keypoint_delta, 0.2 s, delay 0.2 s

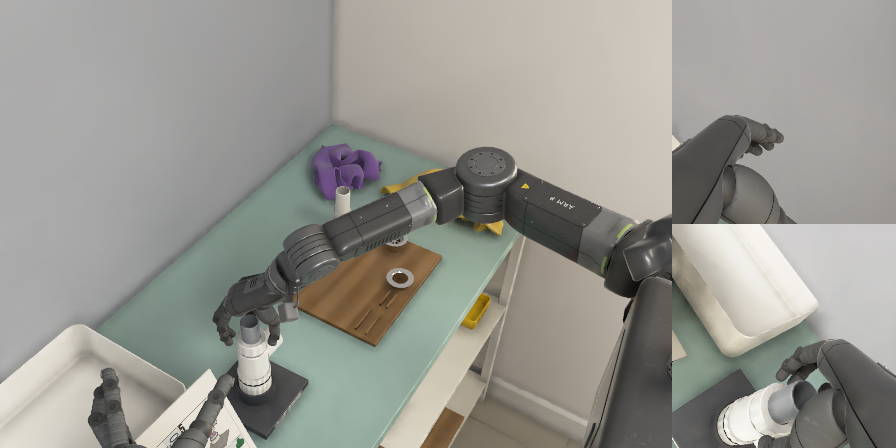R -128 977 808, 1 100 -1, -99 1 12, 57, tips 15 11 124, 24 82 126, 6 83 126, -10 40 66, -21 39 59. L -161 621 452, 2 -17 98, 100 1 -2, 96, tips 15 12 123, 21 -106 124, 4 -106 125, -13 -107 122, -28 -104 102. Base. Camera 1142, 1 66 75, 100 -2 0

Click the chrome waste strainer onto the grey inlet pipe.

R500472500514501498488501501t500494500i499507500m500507500r500500500l500501499 L500500500 B500500500
